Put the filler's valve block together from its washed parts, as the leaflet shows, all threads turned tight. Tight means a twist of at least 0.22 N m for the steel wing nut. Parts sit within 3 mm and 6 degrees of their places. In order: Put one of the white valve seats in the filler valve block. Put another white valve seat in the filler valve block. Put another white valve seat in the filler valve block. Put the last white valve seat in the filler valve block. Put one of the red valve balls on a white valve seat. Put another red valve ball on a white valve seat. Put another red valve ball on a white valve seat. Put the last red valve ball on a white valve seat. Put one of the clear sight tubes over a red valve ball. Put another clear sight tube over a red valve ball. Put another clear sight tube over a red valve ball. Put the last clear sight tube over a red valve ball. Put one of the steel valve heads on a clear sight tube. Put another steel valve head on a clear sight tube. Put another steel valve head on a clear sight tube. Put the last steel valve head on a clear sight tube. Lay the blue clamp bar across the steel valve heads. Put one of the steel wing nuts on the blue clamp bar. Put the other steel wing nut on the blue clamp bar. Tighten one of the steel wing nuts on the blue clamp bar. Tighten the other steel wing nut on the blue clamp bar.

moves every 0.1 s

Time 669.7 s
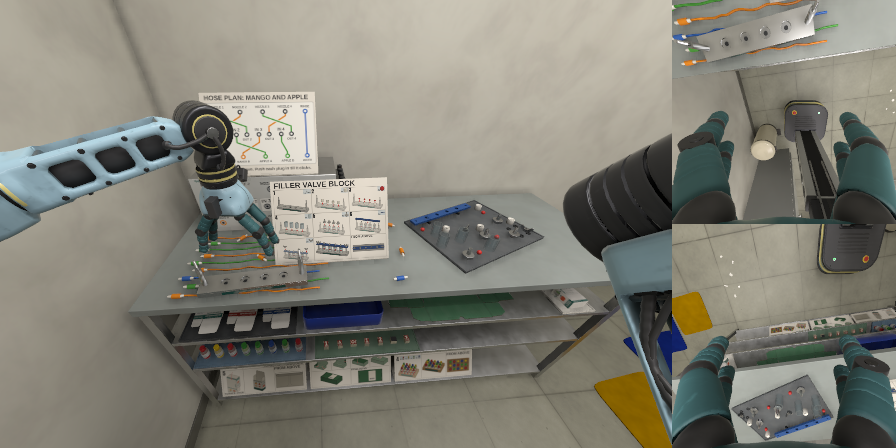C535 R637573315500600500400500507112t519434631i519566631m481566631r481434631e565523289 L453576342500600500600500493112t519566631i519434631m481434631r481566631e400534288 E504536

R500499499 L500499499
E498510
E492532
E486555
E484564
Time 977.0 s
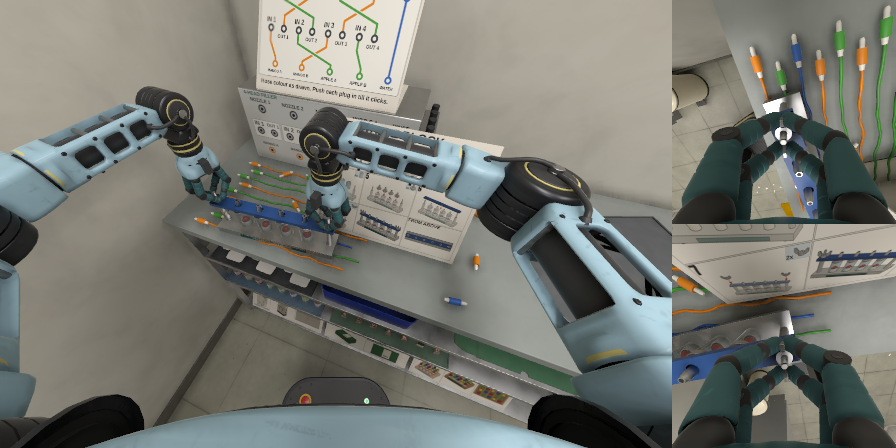C552 R497608338500600500583500444000t518492629i519506630m481509630r481495629e566558305 L423608360500600500566500575000t519505629i519491630m481494631r481508631e396553288 E500552

R500498498500563500500 L501498499501562500500t500484491
R500499498500562500500 L501498499501563501500
R500499499500562500500 L501498499501563501500
R500499499500562500500e497508499 L500499499500562500500
R500499499500563500500 L500499499500562500500
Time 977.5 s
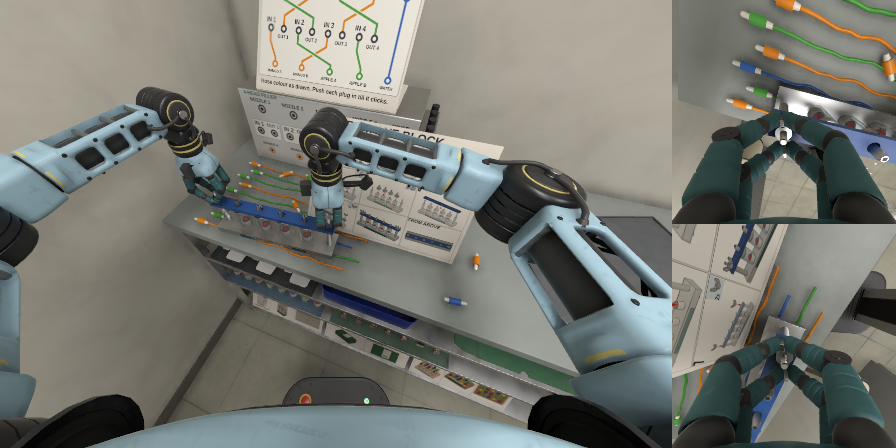C552 R497609338500600500499500400000t518492629i519506630m481509630r481495629e566560305 L423609360500600500599500486000t519505629i519491630m481494631r481508631e396553288 E500552

R500499499500563500500 L500499499500562500500
R500499499500562500500 L500499499501562500500
R499499499501562500500 L500499499500562500500
R499499499501562500500 L500499499500562500500e501496502
R500499499500562500500 L500499499500563500500
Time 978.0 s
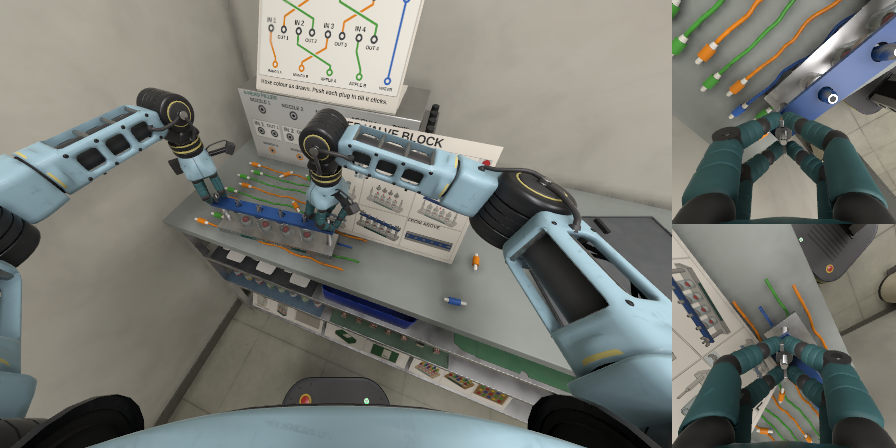C552 R497609338500600500416501446000t518491630i519505630m481509630r481495630e565563305 L423609360500600500544500410000t519505629i519491630m481494631r481508631e396553288 E500552

R500498500500559501500t500513494i500479488m500479489r500520488 L500498499500559500500t500488493i500521488m500522486r500476486
R500495500500541500500t500505498i500493497m500493497r500507497 L500495499500541500500t500496498i500508497m500508496r500491496
R500491500500519500500t500499500i500501500m500501500r500499500 L500491500500518500500t500501500i500499500m500499500r500501500
R500485500500498500500t500497500i500503500m500503500r500497500 L501485499501498500500t500503500i500497500m500497500r500503500
R500481499501483501500 L501481499501483500500t500504500i500495500m500495500r500504500
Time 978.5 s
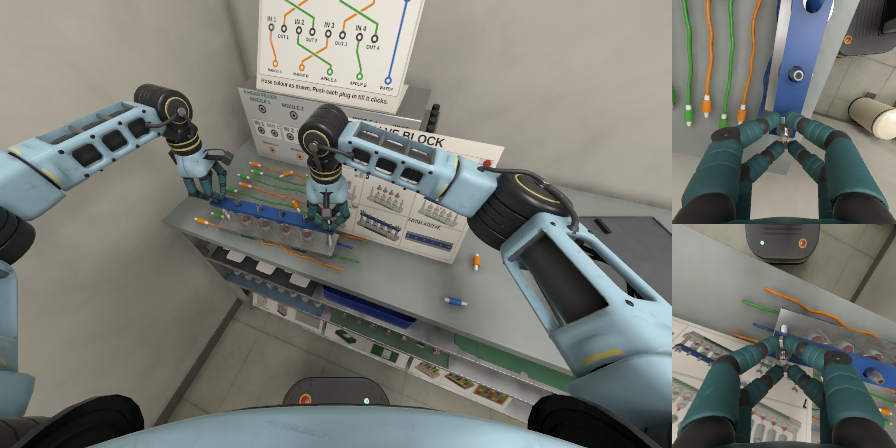C552 R497606338500600500400500496002t519489630i519507630m481511630r481492631e565563305 L423606360500600500492500400002t519508630i519490630m481493631r481512632e396551287 E500552

R501486498500465500500r500499499 L501485498500465500500t500506500i500494500m500492500r500504499
R501492499500449500500i500503500r500498500 L501492499500449500500i500498500
R501497499500439500500t500499500i500505500m500501500r500495500 L501496499500439500500t500504501r500502500
R501499499500436500500t500498501i500505501m500502501r500495501 L501498499500436500500i500500501
R502499499500435500500 L501499498500435500500
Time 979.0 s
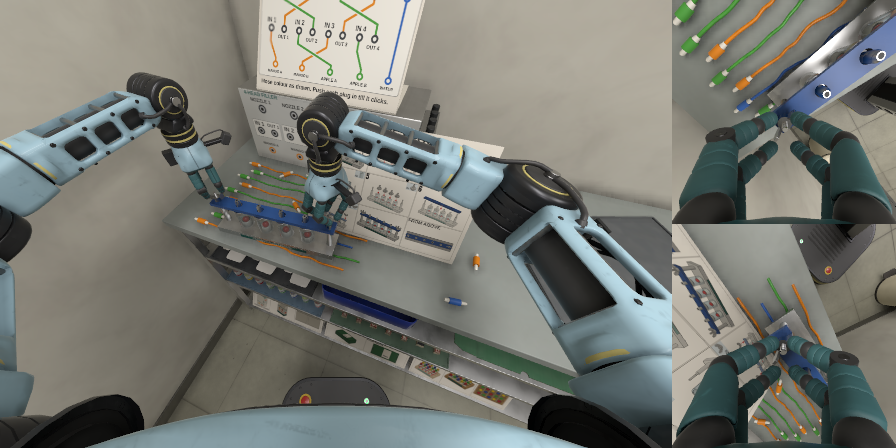C552 R497603338500600500431500428009t519487630i519512630m481513630r481488630e566559305 L423603360500600500563500422013t519514631i519486631m481485631r481515631e396551288 E500552

R502499498500435500500r500498501 L501499498500435500500
R501499498500435500500 L501499499500435500500
R501499499500436500500t500499500i500501500m500501500r500499500 L501499499501435500500e502497502
R501499499500436500500r500499500 L501499499501436500500
R501500499501436500500 L501499498501436500500
